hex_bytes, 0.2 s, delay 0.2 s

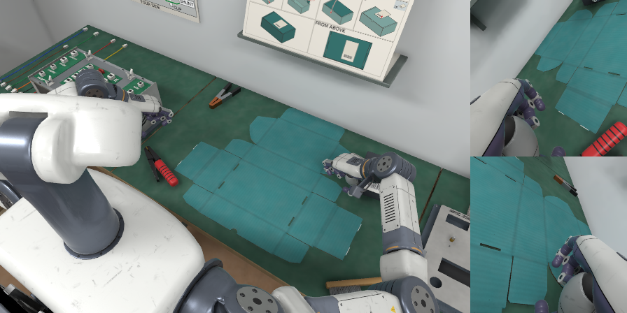R 254 868 614, -8 99 11, -59 -14 80, 31, tips 16 14 110, 16 78 108, 6 44 74, -10 40 67, -21 39 59. L -270 739 729, 5 100 0, -90 5 -44, 34, tips 16 -12 116, 16 -78 108, 6 -43 74, -10 -40 66, -21 -39 60. Base. Camera 913, -4 77 64, 100 5 0

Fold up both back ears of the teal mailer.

800800800800800800AEC8098287C68008008008008008008008008008008008007EE61F93782280C979B597F77E17FD7FD81F7FD800800800800800800800800800800800800
